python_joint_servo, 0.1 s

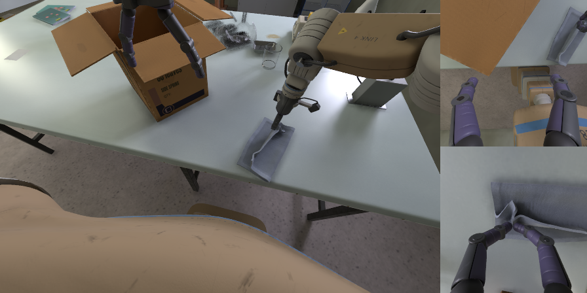R joints 105 -9 -128 53 -62 33 -7, 490 -93 801, 0 1 -100, -96 30 1, 1, tips 0 -10 145, 0 7 144. L joints 151 19 -119 100 -75 52 -106, 359 199 1063, 0 0 -100, 0 -100 0, 126, tips 0 75 146, 0 -74 147. Torso joints 404. Head 14 60. Camera 97 17 1256, 48 12 -87, 24 -97 0
right.servo_j([1.829, -0.155, -2.235, 0.926, -1.089, 0.573, -0.115])
right.gripper.move(0.001)
right.move_thumb(0.000, -0.010, 0.145)
right.move_index(0.000, 0.007, 0.144)
left.servo_j([2.643, 0.323, -2.079, 1.741, -1.314, 0.913, -1.858])
left.gripper.move(0.126)
left.move_thumb(0.000, 0.075, 0.146)
left.move_index(0.000, -0.074, 0.147)
torso.move(0.404)
head.move(0.244, 1.045)

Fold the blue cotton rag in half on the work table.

right.servo_j([1.830, -0.151, -2.232, 0.932, -1.088, 0.566, -0.111])
right.gripper.move(0.000)
right.move_thumb(0.000, 0.000, 0.141)
right.move_index(0.000, -0.007, 0.137)
